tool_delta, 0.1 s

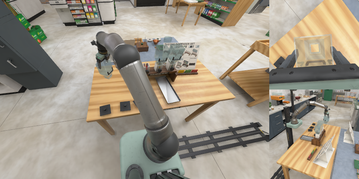R -261 473 626, -26 96 11, 42 1 91, 90. Base. Camera 741, 0 80 60, 100 0 0

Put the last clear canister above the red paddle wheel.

R468528466495499514490 B500500500
